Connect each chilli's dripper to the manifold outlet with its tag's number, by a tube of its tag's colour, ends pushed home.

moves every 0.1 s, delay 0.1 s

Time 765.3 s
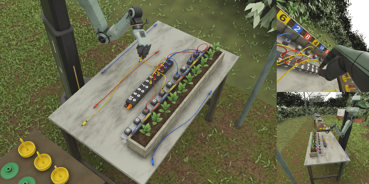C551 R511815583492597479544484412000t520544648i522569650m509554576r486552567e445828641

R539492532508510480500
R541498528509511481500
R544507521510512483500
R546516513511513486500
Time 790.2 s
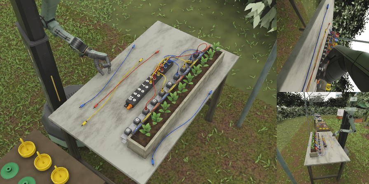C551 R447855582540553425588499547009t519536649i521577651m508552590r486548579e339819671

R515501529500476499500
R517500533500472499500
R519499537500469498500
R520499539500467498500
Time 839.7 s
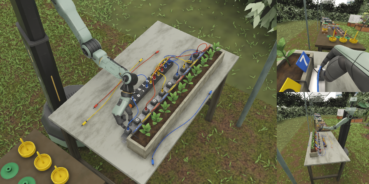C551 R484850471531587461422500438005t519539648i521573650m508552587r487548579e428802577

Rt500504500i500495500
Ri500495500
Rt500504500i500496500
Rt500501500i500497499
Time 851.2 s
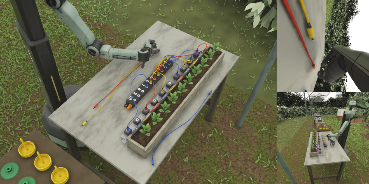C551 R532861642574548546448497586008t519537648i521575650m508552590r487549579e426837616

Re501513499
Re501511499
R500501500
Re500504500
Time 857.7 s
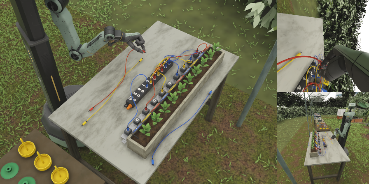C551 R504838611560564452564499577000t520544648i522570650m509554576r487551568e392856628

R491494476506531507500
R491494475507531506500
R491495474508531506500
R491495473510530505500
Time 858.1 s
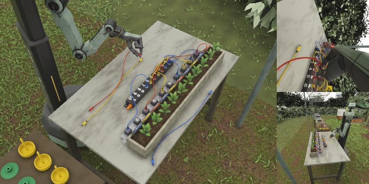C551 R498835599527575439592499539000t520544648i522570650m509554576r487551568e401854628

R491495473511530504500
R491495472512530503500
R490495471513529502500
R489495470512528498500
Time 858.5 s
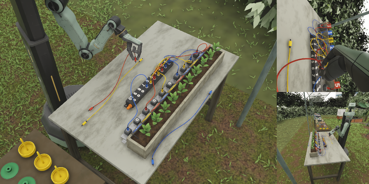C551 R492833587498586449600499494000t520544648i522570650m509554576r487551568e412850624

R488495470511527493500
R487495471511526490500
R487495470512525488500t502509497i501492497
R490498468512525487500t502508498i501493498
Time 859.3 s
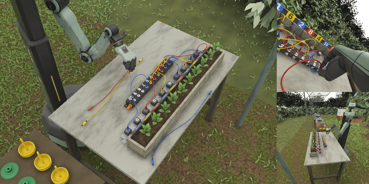C551 R486833561506599491562489422000t520544648i521570650m509554576r487551568e415848611

R514510475514525487500t501506498i501493498
R516511479513525487500t501508498i501492498
R517512482511525487500t501509497i501491497
R518515484508525485500t501510497i502489497
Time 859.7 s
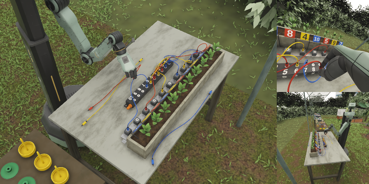C551 R494838551525597506526499403000t520544648i521570650m509554575r487551568e417846607

R518517485505525483500t501511496
R517520487502523482500i502488496
R515523490500519484500
R510524494499511490500
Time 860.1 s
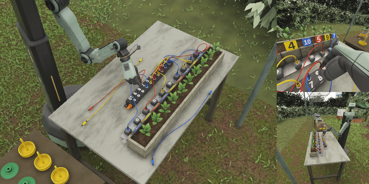C551 R502846545549587498492503400000t520544647i522570650m509554575r487551568e413848611

R506523497
R502515500
Rt501508498i501493498
Rt501506498i501494498
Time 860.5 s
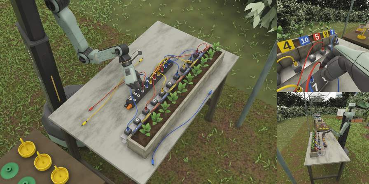C551 R504852544552586496489502401000t520544648i522570650m509554575r487551568e410850613

Rt501504499i500496499m500500501
Rm500499502r500500501
Rr500500502
Rm500499502
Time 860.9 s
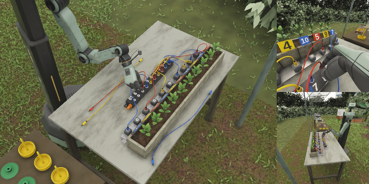C551 R504852544552586496489502401000t520544648i521571650m509553577r487551569e410850613

hold
hold
hold
hold
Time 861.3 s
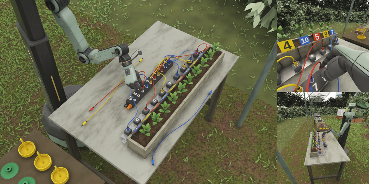C551 R504852544552586496489502401000t520544648i521571650m509553578r487551569e410850613

hold
hold
hold
hold
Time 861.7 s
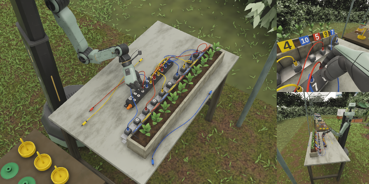C551 R504852544552586496489502401000t520544648i521571650m509553578r487551569e410850613

hold
hold
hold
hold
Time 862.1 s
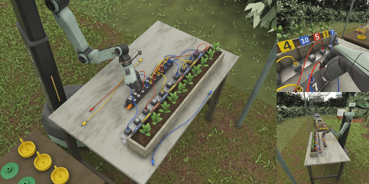C551 R504852544552586496489502401000t520544648i521571650m509553578r487551569e410850613

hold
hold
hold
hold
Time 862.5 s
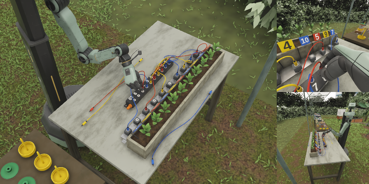C551 R504852544552586496489502401000t520544648i521571650m509553578r487551569e410850613

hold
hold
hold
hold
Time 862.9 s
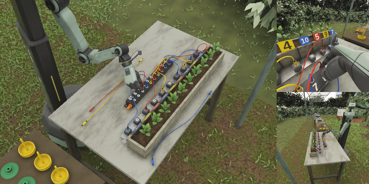C551 R504852544552586496489502401000t520544648i521571650m509553578r487551569e410850613

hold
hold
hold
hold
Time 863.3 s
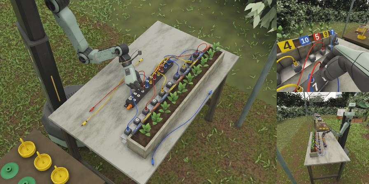C551 R504852544552586496489502401000t520544648i521571650m509553578r487551569e410850613

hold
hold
R500501500499500500500
R501502500498500500500
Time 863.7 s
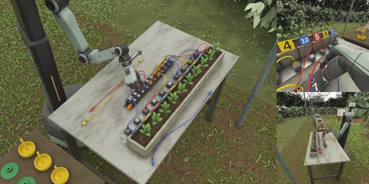C551 R504853544552586495489501401000t520544648i521571650m509553578r487551569e410850613

R501503500497500499500
R500504500497500499500
R500504500
R500504500
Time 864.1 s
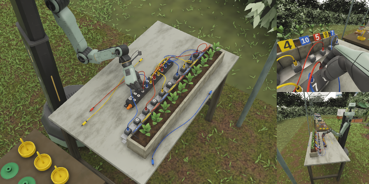C551 R504854544552585492489498401000t520544648i521571650m509553578r487551569e408851614

R500504500
R500504500
hold
Rt501507498i501493498m500501499r500500499
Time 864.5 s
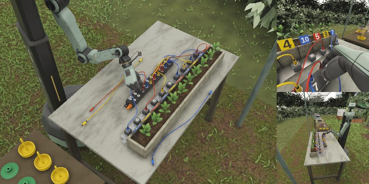C551 R504855544552585492489498401000t521544648i521571650m509553578r487551569e407851615

Rt500508498i501492498
R500502500t501510497i502490497m500501498r500500498
Rt501513496i502487496
R499504500t502517494i503483494
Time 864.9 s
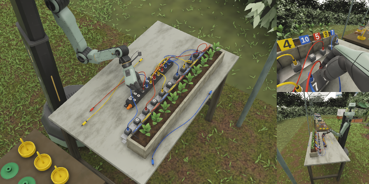C551 R504855544553585492489498401000t521545648i522570650m509554576r487551568e407851615

R499506500i503482494
R500507500t501517494
R500508500
hold
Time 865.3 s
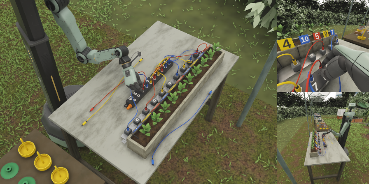C551 R504856544553585492489497401000t521545647i522570651m509554576r487551567e407851615

hold
hold
R500502501
R501499501t501512496i502486495
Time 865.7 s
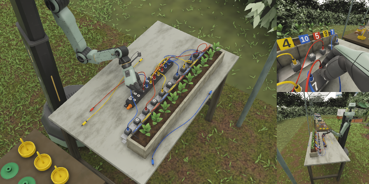C551 R504856544553585492489498401000t521545647i522570651m509554576r487551567e407851615

Rt500504499i500495499
Rt501500500i500501500
Rt501499500
hold
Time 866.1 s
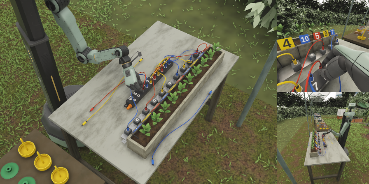C551 R504856544552585492489498401000t521544648i522572651m509554576r487551567e407851615

Rt500499500i500500499
Rt501498500i500501500
Ri500502500
R500499500
R501495499500500501500t499499500m500500502r500499503
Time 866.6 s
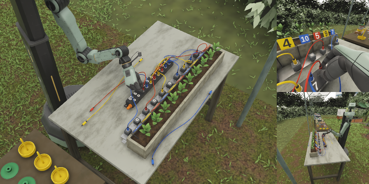C551 R504856544552585492489498401003t521542648i522573651m509554576r487551567e407851615

R503490499501500501500i499501500m500501505r500499506
R504488499502500502500t498498501m499500506r500499506
R503489499502500502500i499500500m499498508r500499507
Rm499498507r500499506
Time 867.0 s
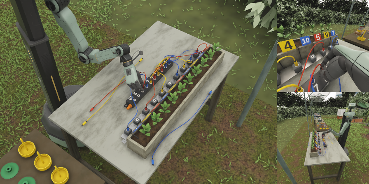C551 R506852544550586494489500401005t520540648i521574651m508554582r487550574e412849612

R500498500t500499500m500500503r500499505
Rm500500503r500499503
Rt500504500i501494500m500500503
Ri501493499
Rt500505500m500500502
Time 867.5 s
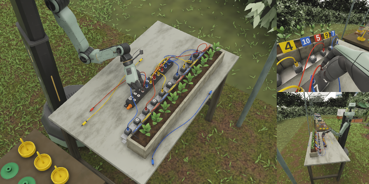C551 R506851544550586494489500401002t520541649i521572651m508552588r487548579e412849612

Rt500502499i500496499
Rt500506498i501493498m500500498r500500498
Rt501511496i502488496m500500496r500500496
Rt501514496i502486495
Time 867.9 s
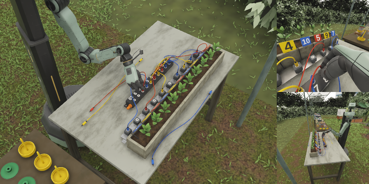C551 R506851544550586494489500401000t520544648i522566650m508553587r487548578e412849612

Rt501513496m500500496r500500496
R500501500m500500496r500500497
R500504500t501511497i502488496m500500496r500500497
R499506500t501510497i502489496m500500496r500501497
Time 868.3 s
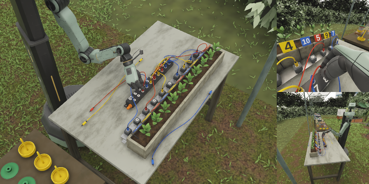C551 R506852544550586494489500401000t520545648i522565650m508553583r487548574e412849612

R499508501t501509497i502490497m500500496r500501497
R499511501t500509497i501491497r500501497
R499513500t500508498i501492498m500500497r500501497
R499514500t499507498i501493498m500501497
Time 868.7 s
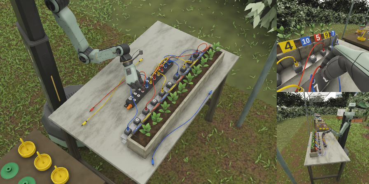C551 R505852544551586494489499401000t521544648i522565650m508553579r487549570e410850613

R499516501r500501498
R499516501i501494498r499502499
Rt498506498i500495498
Ri500496499m500500501r500500501
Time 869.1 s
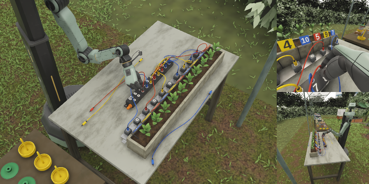C551 R505854543551586494489499401000t522544648i523565650m508554576r486551568e409850613

Rt498505499m500500502
Rt499507498i501494498
Rm501500500
R502509501t499506498m500500499
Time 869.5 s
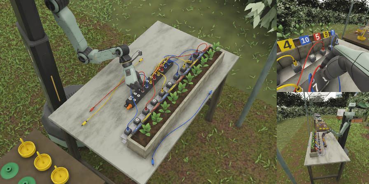C551 R505854544551586494489499401000t521544648i523565650m508554578r487551569e409850613

R502503501
R502499501t499508498i501493498
R502499501t499509498i501491497m500500499r500501499
R502499501t500507498i501493497m500500501r500501500
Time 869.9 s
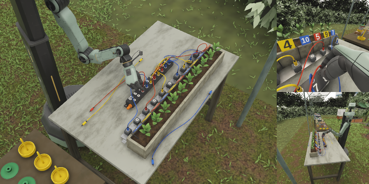C551 R505853544550586494489500401000t520544648i522566650m508554577r486551568e411850613

R501499501t500502499i500499499m500498504r500499504
Rt500496500i499505500m500499511r500499506
Rt500494500i499507500m500500507r500496509
Rt500494501i499507500m500500504r500498508
